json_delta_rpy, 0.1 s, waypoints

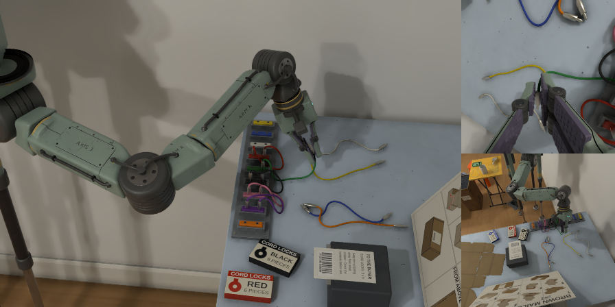R 875 -23 74, 40 -6 -91, -92 -4 -40, 7. Base. Camera 573 -1135 1015, 8 76 -64, 100 -10 0

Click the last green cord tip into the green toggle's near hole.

{"arm": {"position": {"x": -38.7, "y": 5.1, "z": 12.5}, "rotation": {"roll": -18.1, "pitch": -13.4, "yaw": 31.7}, "grip": 0.05}, "base": {"forward": -0.1, "left": 0.5, "turn_left": 0.0}}
